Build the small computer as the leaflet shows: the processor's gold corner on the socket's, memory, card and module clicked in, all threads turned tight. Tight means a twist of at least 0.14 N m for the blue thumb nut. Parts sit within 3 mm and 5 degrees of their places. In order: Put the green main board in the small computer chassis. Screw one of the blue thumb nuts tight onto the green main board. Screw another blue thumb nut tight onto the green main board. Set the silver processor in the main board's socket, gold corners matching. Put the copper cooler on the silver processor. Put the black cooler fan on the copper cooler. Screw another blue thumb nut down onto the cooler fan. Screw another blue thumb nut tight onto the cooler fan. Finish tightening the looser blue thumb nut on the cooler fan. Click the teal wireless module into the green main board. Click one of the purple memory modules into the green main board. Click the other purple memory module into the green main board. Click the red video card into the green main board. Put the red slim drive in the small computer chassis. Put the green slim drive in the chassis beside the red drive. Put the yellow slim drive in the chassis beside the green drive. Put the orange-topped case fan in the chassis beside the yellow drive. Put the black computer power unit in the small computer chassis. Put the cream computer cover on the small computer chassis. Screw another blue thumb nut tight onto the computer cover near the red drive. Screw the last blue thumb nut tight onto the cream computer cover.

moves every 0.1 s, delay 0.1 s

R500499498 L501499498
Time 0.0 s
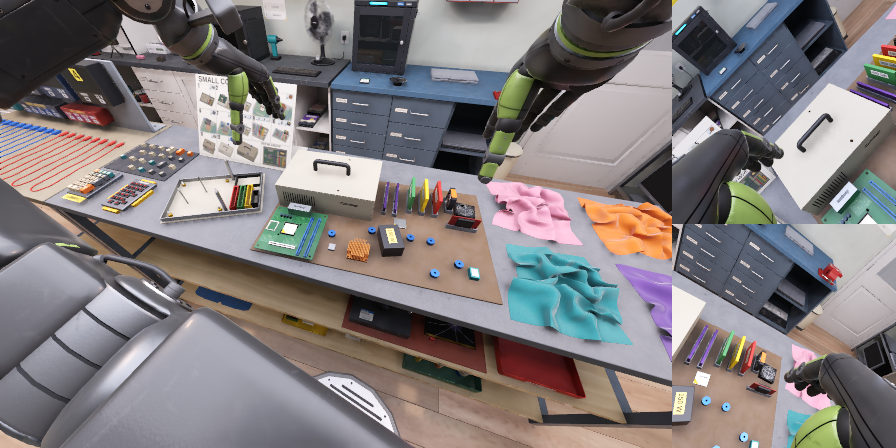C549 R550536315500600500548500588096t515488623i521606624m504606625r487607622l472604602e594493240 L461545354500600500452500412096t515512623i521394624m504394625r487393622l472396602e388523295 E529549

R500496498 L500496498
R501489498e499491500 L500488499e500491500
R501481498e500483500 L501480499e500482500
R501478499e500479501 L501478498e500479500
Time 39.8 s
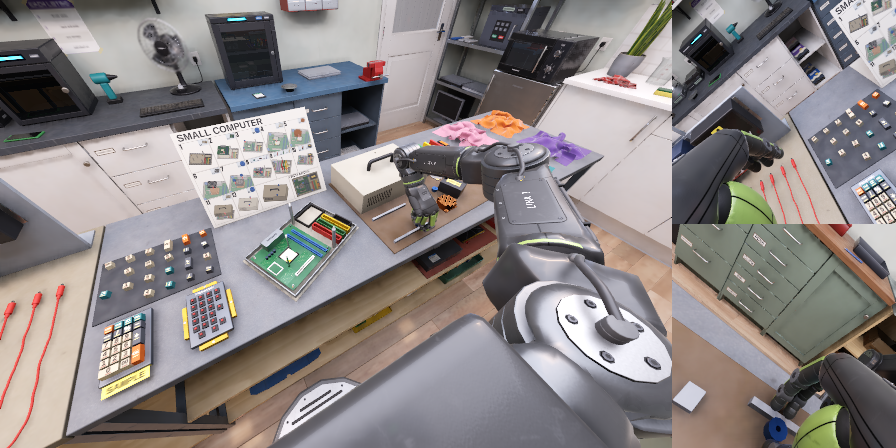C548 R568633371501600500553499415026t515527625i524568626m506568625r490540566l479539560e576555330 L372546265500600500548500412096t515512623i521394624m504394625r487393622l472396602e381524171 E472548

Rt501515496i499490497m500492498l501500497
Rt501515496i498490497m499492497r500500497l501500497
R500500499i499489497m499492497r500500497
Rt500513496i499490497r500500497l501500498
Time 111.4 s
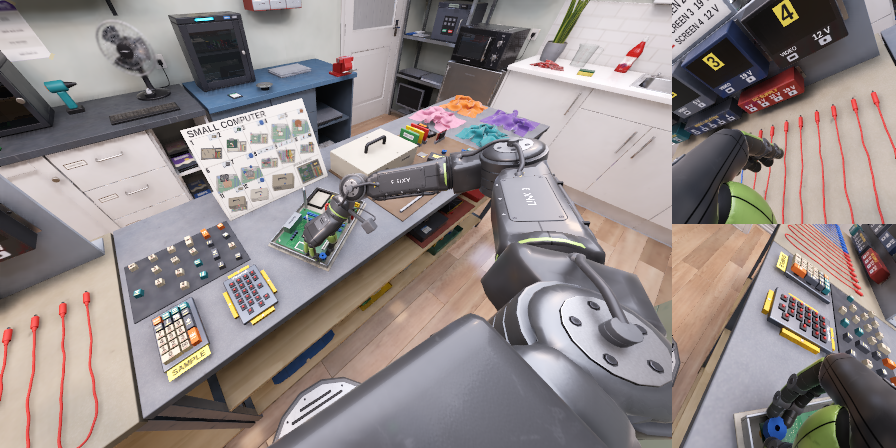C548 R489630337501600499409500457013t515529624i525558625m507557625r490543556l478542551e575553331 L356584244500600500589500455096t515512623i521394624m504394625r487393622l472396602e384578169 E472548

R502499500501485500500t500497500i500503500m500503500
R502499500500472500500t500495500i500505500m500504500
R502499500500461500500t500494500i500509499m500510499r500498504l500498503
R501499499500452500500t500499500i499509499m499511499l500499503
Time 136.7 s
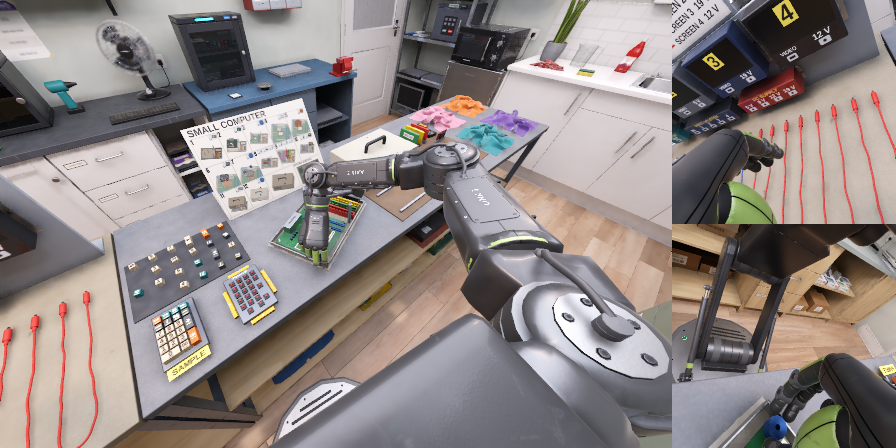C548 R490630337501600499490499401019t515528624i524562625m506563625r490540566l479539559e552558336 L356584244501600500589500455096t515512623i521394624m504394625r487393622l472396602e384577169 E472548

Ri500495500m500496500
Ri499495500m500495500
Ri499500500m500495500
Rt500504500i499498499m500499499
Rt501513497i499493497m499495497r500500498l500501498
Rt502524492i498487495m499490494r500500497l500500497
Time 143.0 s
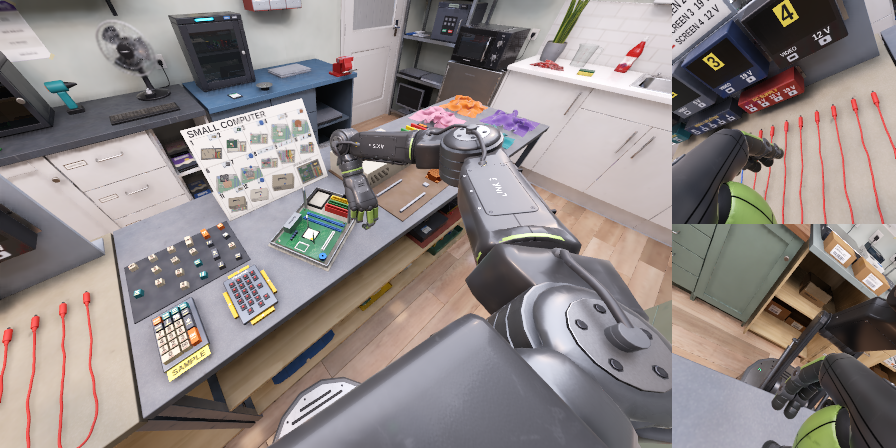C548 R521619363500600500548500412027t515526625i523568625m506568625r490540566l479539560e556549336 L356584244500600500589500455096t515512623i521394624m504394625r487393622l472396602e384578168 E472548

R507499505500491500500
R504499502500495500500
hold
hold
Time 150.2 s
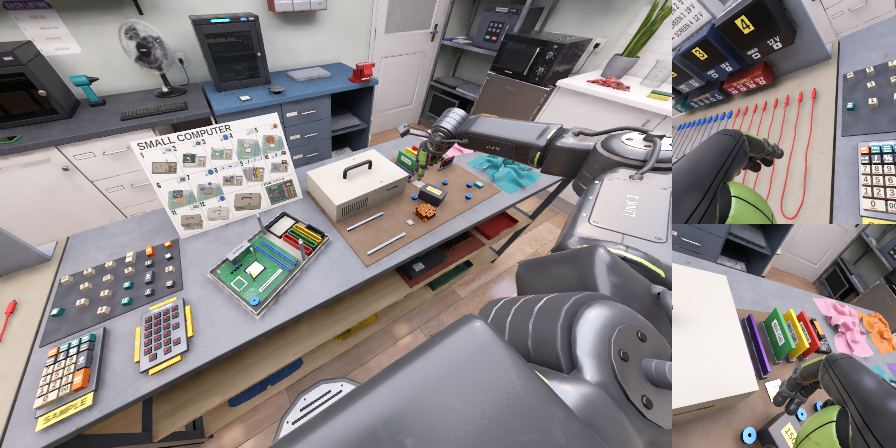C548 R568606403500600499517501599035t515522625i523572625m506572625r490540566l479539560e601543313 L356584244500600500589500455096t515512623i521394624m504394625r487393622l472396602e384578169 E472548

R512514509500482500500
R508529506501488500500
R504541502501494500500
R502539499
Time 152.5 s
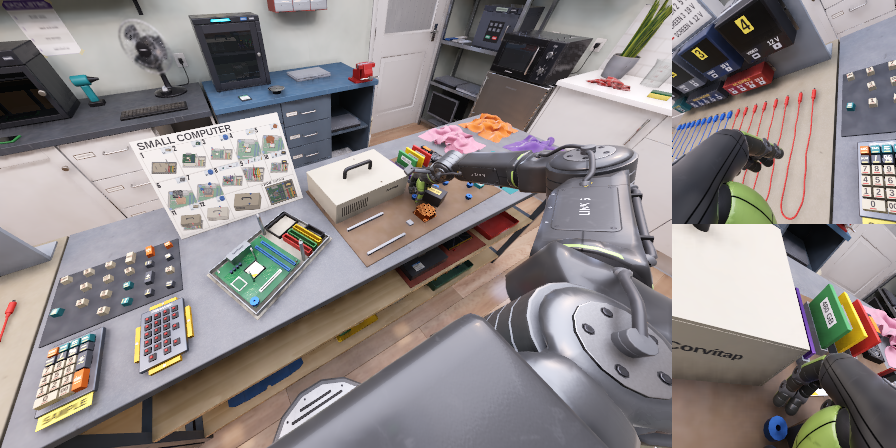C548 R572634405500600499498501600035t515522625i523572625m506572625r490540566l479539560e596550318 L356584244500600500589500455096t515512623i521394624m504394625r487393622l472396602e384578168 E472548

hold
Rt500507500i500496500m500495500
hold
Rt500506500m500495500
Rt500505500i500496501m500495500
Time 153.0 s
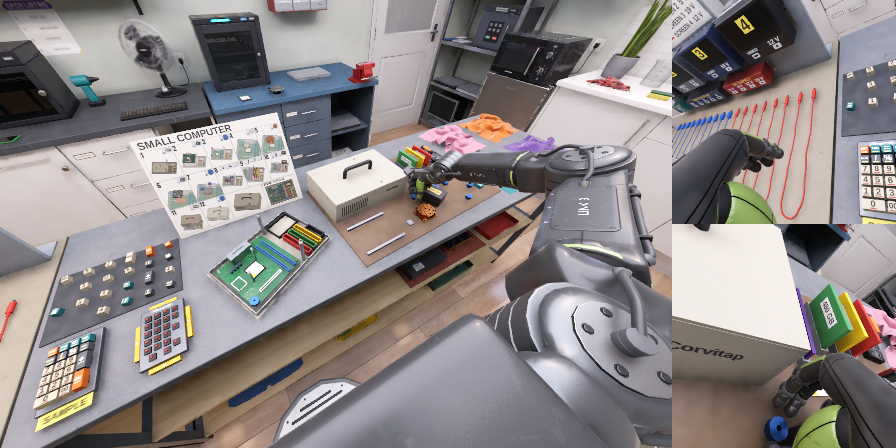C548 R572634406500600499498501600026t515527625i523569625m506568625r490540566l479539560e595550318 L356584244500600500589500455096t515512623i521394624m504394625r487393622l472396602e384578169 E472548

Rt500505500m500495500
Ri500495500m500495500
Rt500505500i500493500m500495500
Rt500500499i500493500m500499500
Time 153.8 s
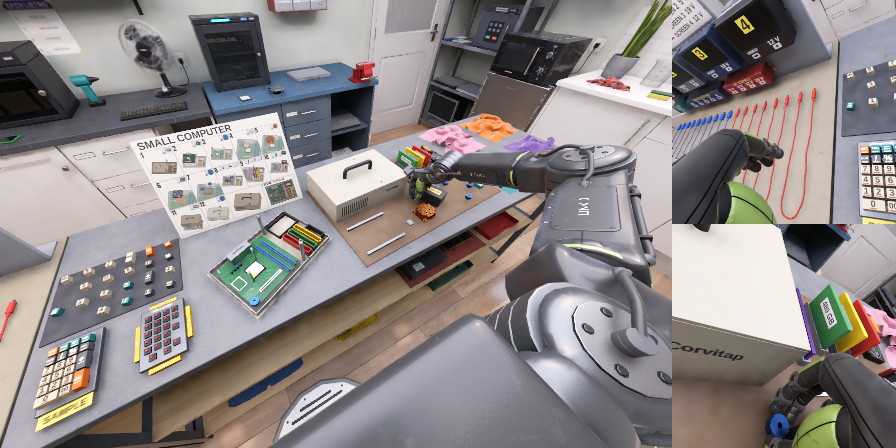C548 R572634406500600499498501600014t515532624i524562625m506561625r490540565l479539559e595550318 L356584244500600500589500455096t515512623i521394624m504394625r487393622l472396602e384578169 E472548

Rt501511497r500500497l501500497
Rr500500497
Rm500495498l500500498
Rr500500497l500500498
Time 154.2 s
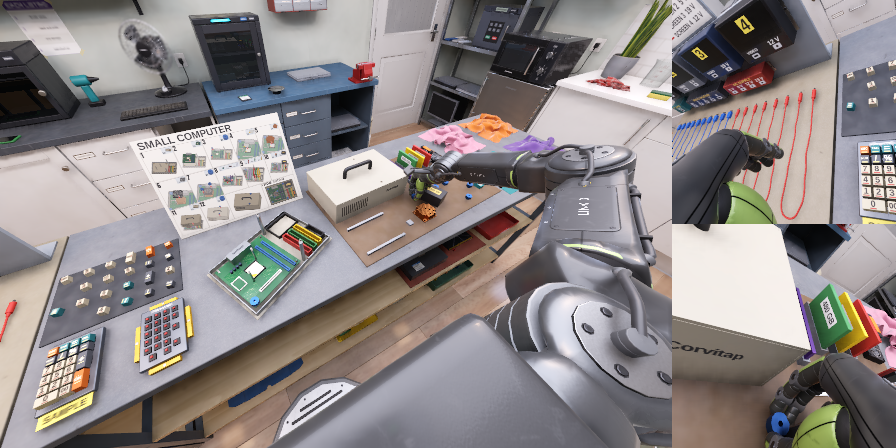C548 R572634406500600499498501600013t515533624i524563625m506561625r491540561l479539555e595550318 L356584244500600500589500455096t515512623i521394624m504394625r487393622l472396602e384578169 E472548

hold
Rr500500497l500501498
R501495499
R501490499
R500485499r499501499l500501499
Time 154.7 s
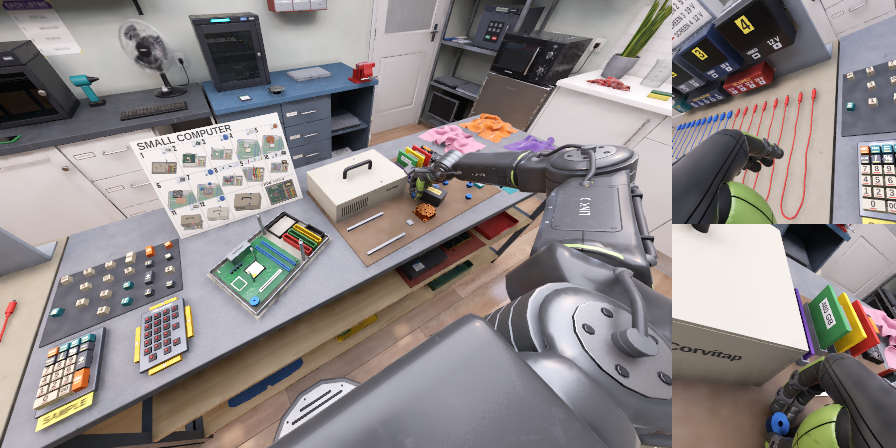C548 R572632405500600499498501600013t515533624i524563625m506561625r491540558l479540553e596549318 L356584244500600500589500455096t515512623i521394624m504394625r487393622l472396602e384578168 E472548

R499480499
R500469499
R500459499r500501499l500501499
R498452497500501500500
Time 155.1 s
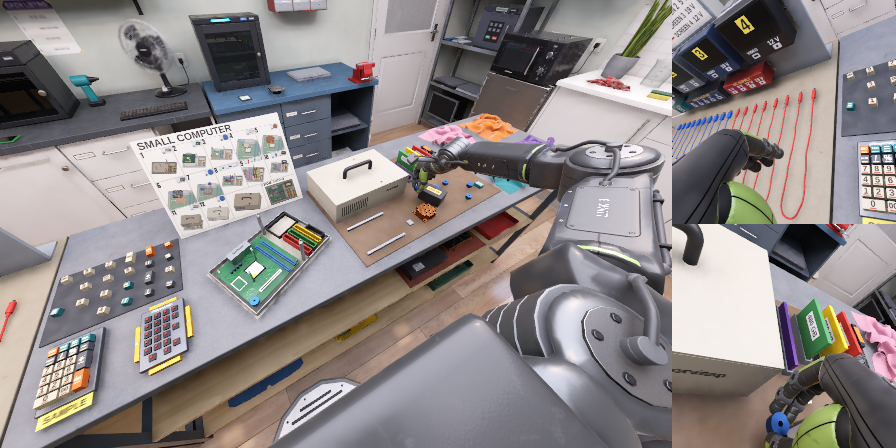C548 R572620406500600500498500600013t515533624i524563625m506561625r490541557l478541552e600547314 L356584244500600500589500455096t515512623i521394624m504394625r487393622l472396602e384578168 E472548

R495453495500504500500t501512496i499494498m500494497r500501499
R487465491499510500500t501514496i499493498m500493497r500502499
R480480487499515500500t501515495i499492498
R478491485500517500500
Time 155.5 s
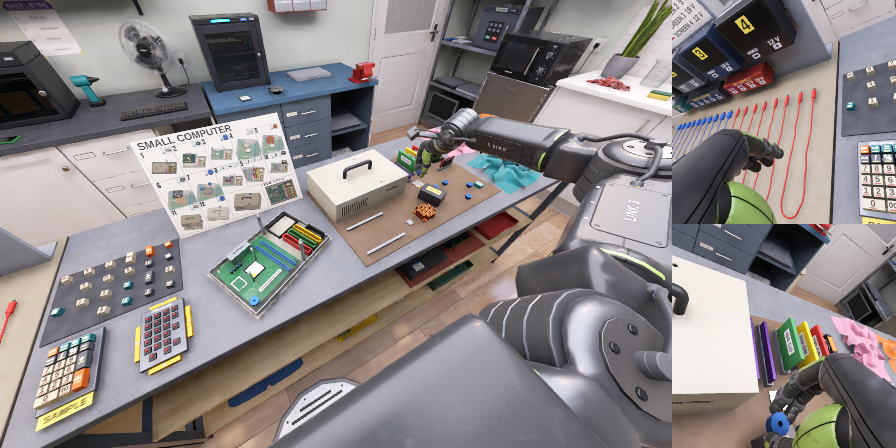C548 R567605402500600499512501599013t515533624i524562625m507561625r490543556l478542551e601544313 L356584244500600500589500455096t515512623i521394624m504394625r487393622l472396602e384578169 E472548

R478497485500517500500m499493497
R478499485500517500500
R479500485500517500500
R478499484500518500500
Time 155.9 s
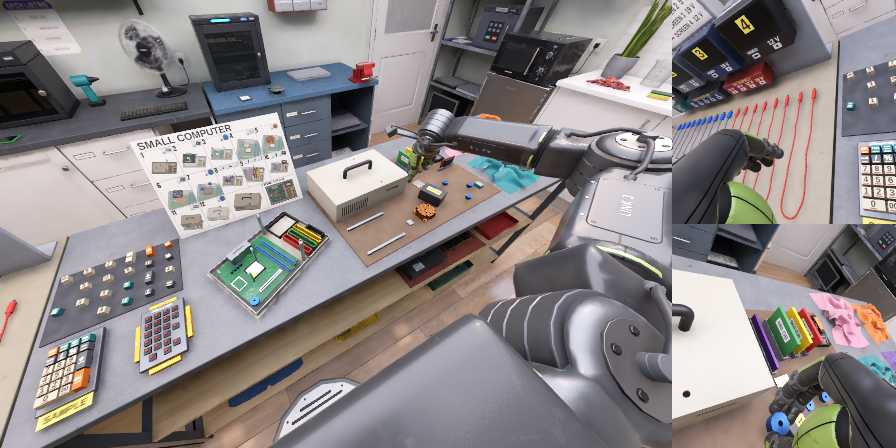C548 R557604396500600500537500593012t515534624i524562625m506561625r490543556l478542551e598543316 L356584244500600500589500455096t515512623i521394624m504394625r487393622l472396602e384578169 E472548

R478499484499518500500
R479499485499517500500e481490514
R480499486500516499500e480490514
R484498488500513500500t501512496i498494498m500494498e484495511
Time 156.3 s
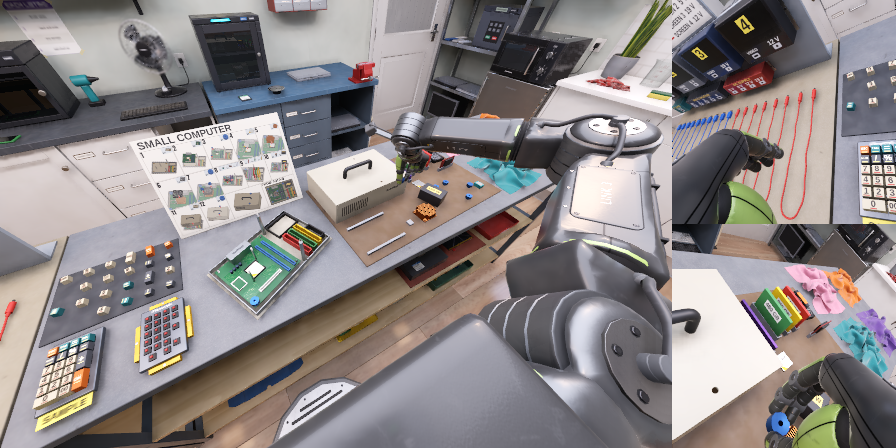C548 R548604390501600500560500580012t515534624i524562625m506561625r490543556l478542551e590539321 L356584244500600500589500455096t515512623i521394624m504394625r487393622l472396602e384578169 E472548

R489499491500509500500t501511497m500495498
R495500495500505500500t501512497m500494498
Rt501510497i499494498m500495498
R501499499499500500500
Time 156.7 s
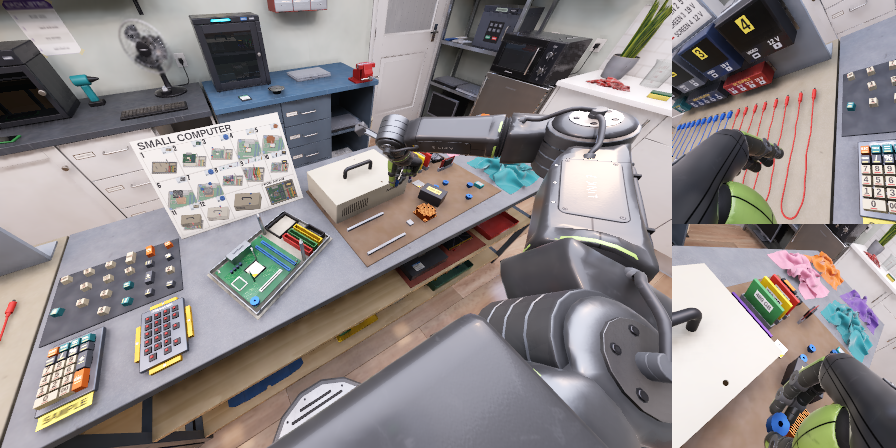C548 R545604387500600500567500574013t515533624i523562625m506561625r490543556l478542551e588539323 L356584244500600500589500455096t515512623i521394624m504394625r487393622l472396602e384578169 E472548

hold
R501499500
hold
B501506502
B502515506
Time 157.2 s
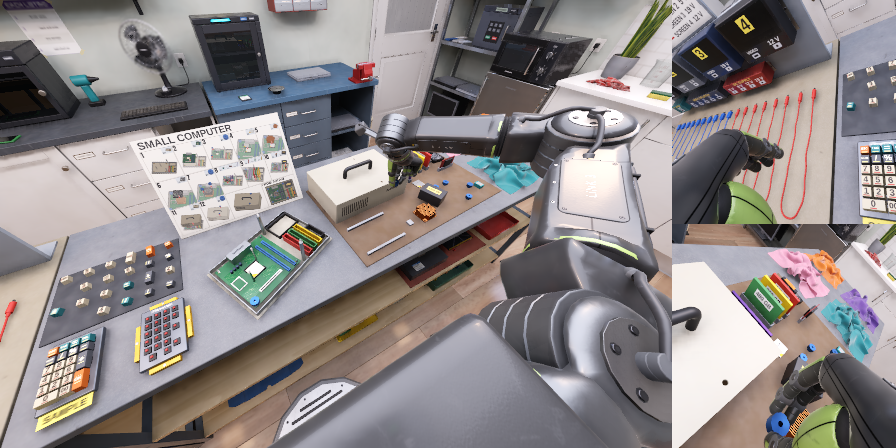C548 R545604387501600499567500574013t516533624i524562625m506561625r490543556l478542551e586539323 L356584244500600500589500455096t515512623i521394624m504394625r487393622l472396602e383578168 E472548

B502526510
B503536514
B504545517
B504551519
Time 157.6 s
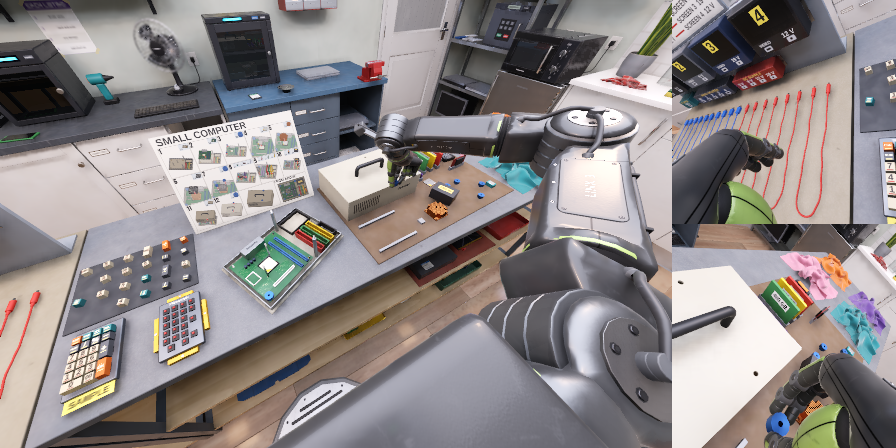C548 R544604387500600499567500574013t516533624i524562625m506561625r490543556l478542551e582539323 L355584243500600500589500455096t515512623i521394624m504394625r487393622l472396602e380578166 E472548

B504555521
Rt500510497 B505558522
B505557522
B505556522
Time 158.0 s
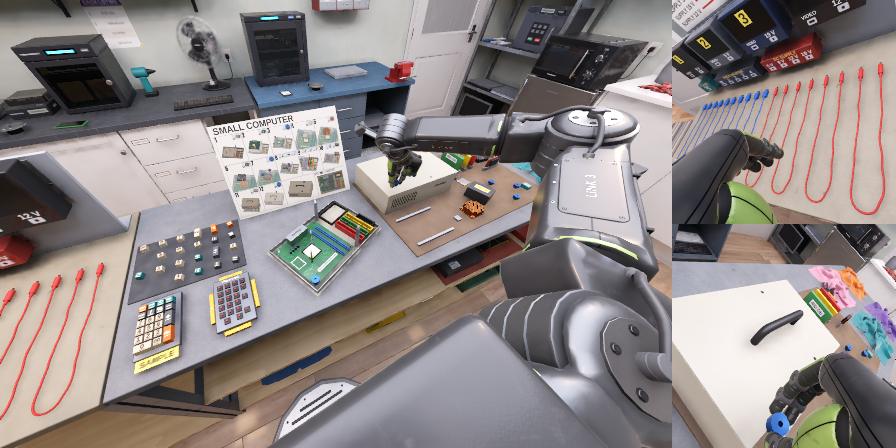C548 R545604387501600499567500574013t515533624i524562625m506561625r490543556l478542551e584539323 L356584244500600500589500455096t515512623i521394624m504394625r487393622l472396602e382578166 E472548

B504553520
B504547518
B503538515
B503529511
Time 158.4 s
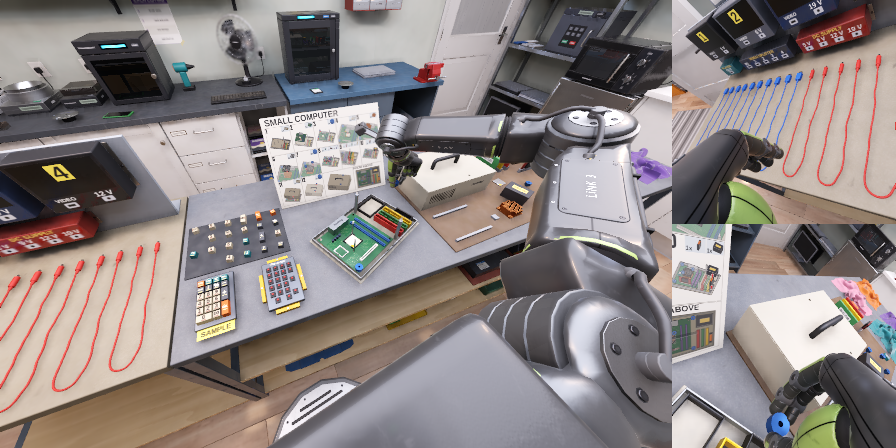C548 R545604388501600499567500574013t515533624i524562625m506561625r490543556l478542551e587539324 L356585244501600500589499455096t515512623i521394624m504394625r487393622l472396602e384578168 E472548

B502519507
R504501501500500501500 B501509503
hold
hold
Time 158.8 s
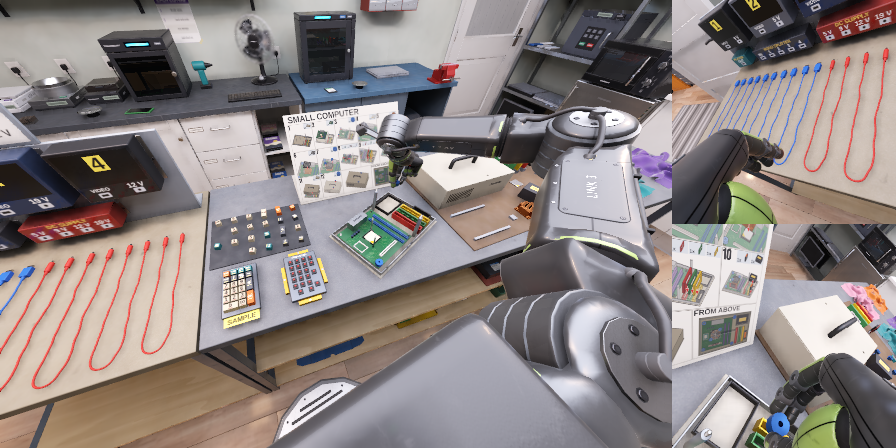C548 R546604388501600499567500574013t515533624i524562625m506561625r490543556l478542551e589539324 L357584244501600500589499455096t515512623i521394624m504394625r487393622l472396602e385577169 E472548

hold
hold
hold
hold
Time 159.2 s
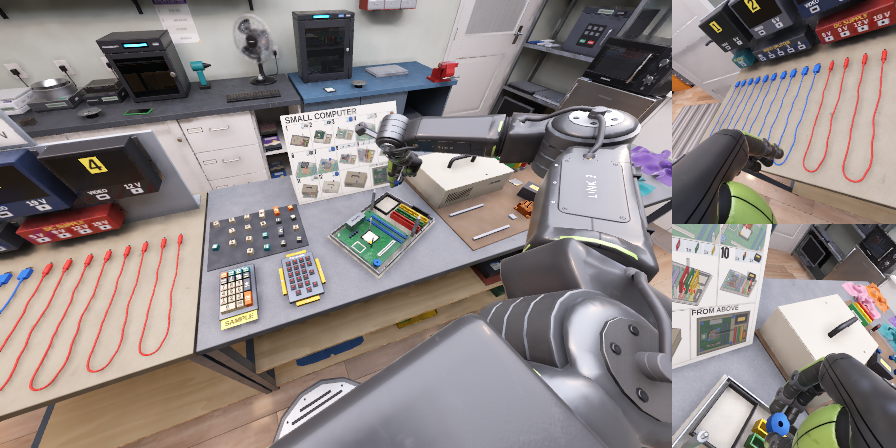C548 R545604387500600499567500574013t515533624i524562625m506561625r490543556l478542551e587539323 L356584244500600500589500455096t515512623i521394624m504394625r487393622l472396602e384578169 E472548

hold
hold
R494502495500505500500
R487504490500511500500
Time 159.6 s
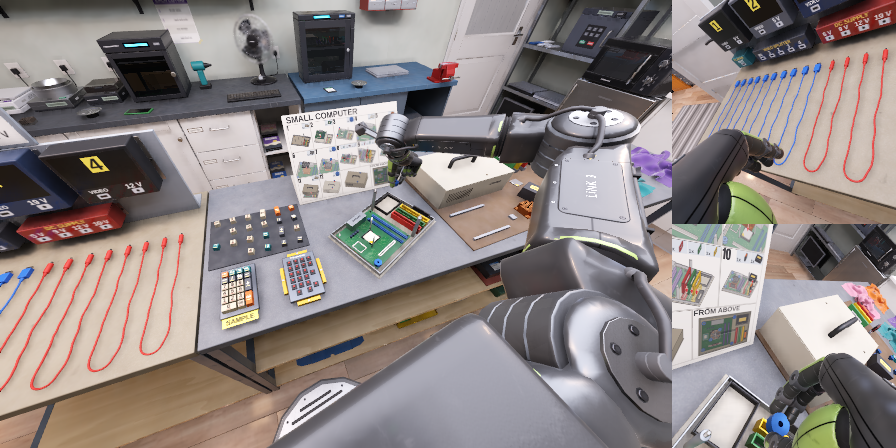C548 R544604387500600499568500573013t515533624i524562625m506561625r490543556l478542551e586539324 L356584244500600500589500455096t515512623i521394624m504394625r487393622l472396602e384578169 E472548

R481506487500514500500
R478507485500516500500t499510497
R478507484500517500500
R478507484500517500500
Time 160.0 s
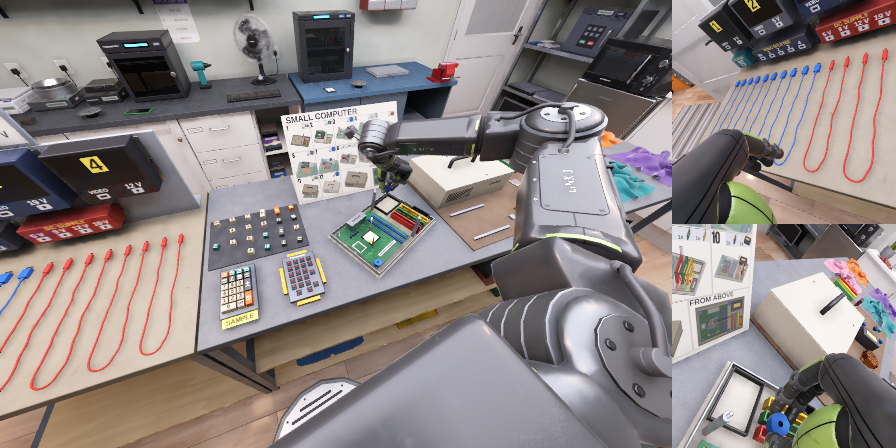C548 R536607382500600500582500557013t515533624i524562625m506561625r490543556l478542551e576539330 L356584244500600500589500455096t515512623i521394624m504394625r487393622l472396602e384578169 E472548

R479508485500517500500
R479508485500517500500
R479508485500517500500t501511497
R478507485499517500500t501512496
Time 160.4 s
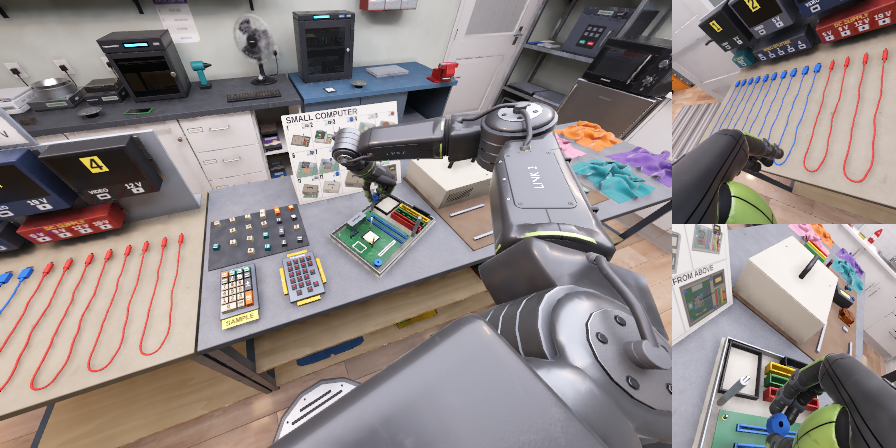C548 R526611375501600500594499533013t514533624i524562625m506561625r490543556l478542551e565541334 L356584244500600500589500455096t515512623i521394624m504394625r487393622l472396602e384578169 E472548

R478507485499517500500e473504506
R479508485500517500500t501513496i499494498m500494497e472502505
R479508485500517500500t501514496i499493498m500493497e474500503
R479507485500516500500i499492498e475502502
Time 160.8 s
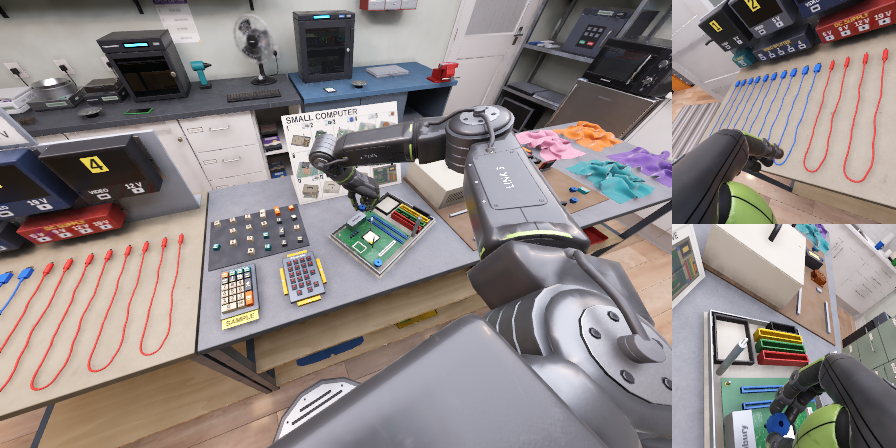C548 R516615368501600500600499507013t514534624i524562625m506561625r490543556l478542551e552543336 L356585244500600500589500455096t515512623i521394624m504394625r487393622l472396602e384578168 E472548

R479507485500516501500t501515495e474503502
R480508485500517501500e474501501
R480509486500517500500e475505500
R482511487500515500500e478510500
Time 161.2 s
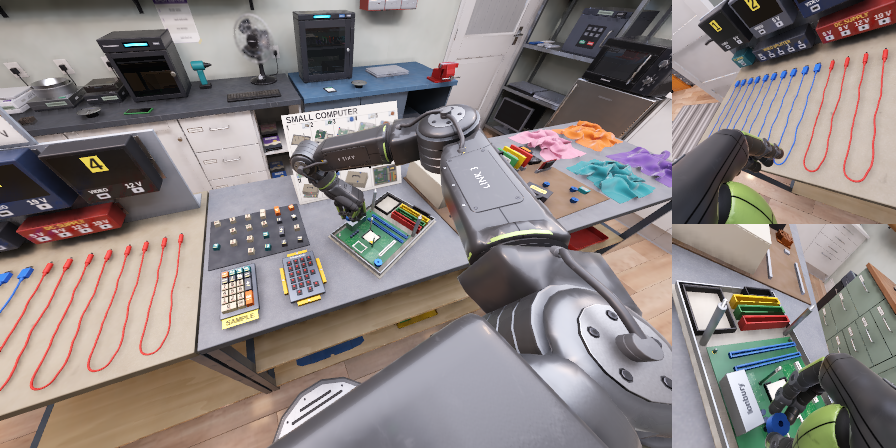C548 R506619362501600500598499481012t514534624i524562625m506561625r490543556l478542551e541544337 L356584244500600500589500455096t515512623i521394624m504394625r487393622l472396602e384578169 E472548

R489515491500509501500
R497516497500503501500
R501511499
R502503500
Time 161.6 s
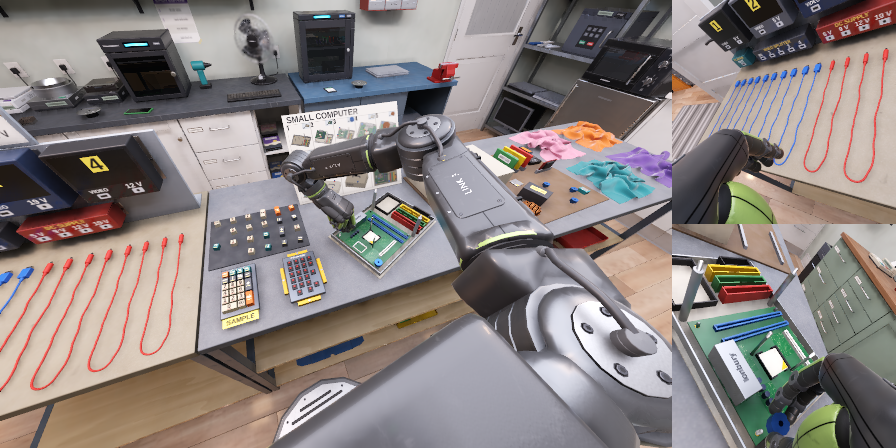C548 R502625359501600500595499470012t514534624i524562625m506561625r490543556l478542551e538548336 L356584244500600500589500455096t515512623i521394624m504394625r487393622l472396602e384578169 E472548

hold
hold
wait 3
R502500500t502514495i498492497
hold
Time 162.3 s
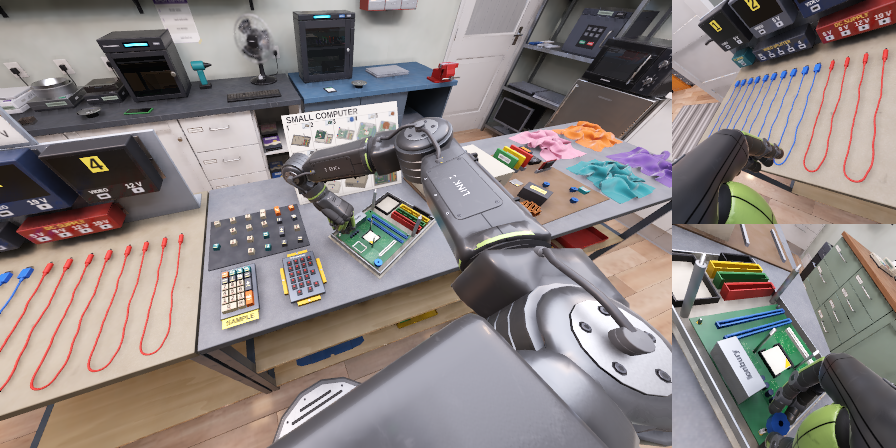C548 R502626359501600500595499470012t514534624i524562625m506561625r490543556l478542551e538548336 L356584244501600500589499455096t515512623i521394624m504394625r487393622l472396602e384578169 E472548

hold
Rt501510497i499494498m500495498
hold
R502501499
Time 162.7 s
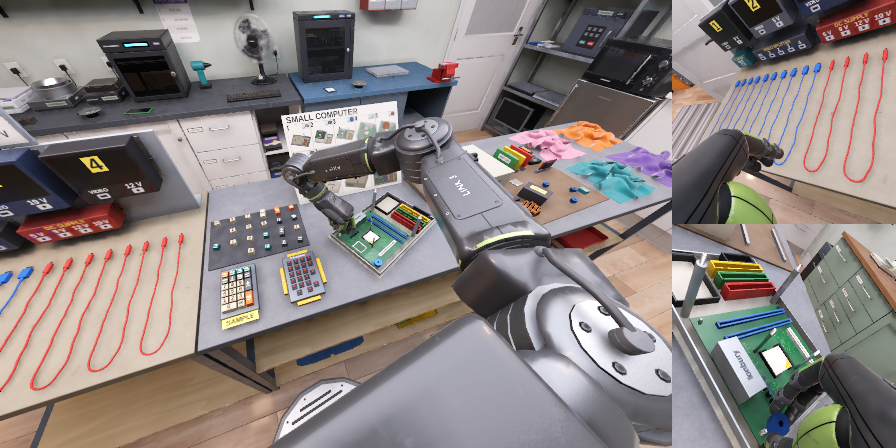C548 R502626359501600500595499470013t515533624i524562625m506561625r490543556l478542551e538548336 L356584244500600500589500455096t515512623i521394624m504394625r487393622l472396602e384578169 E472548

R501505499
R501508499
R501508499
R501506500
